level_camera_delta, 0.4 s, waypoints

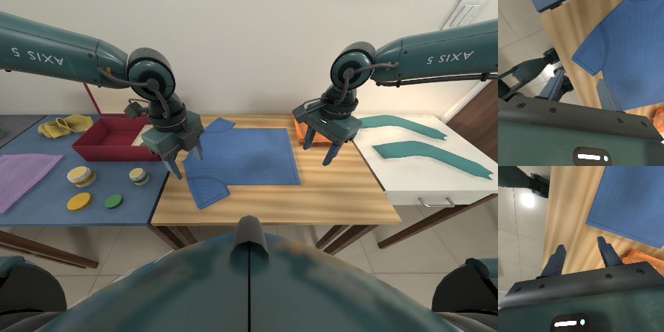R 182 311 320, 1 100 0, -52 0 85, 60. L -151 309 276, 0 100 0, 53 0 85, 63. Base. Head 0 49. Camera 1287, 0 75 66, 100 0 0

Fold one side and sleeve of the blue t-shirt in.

R491561519500530500489 L498562498500470500489
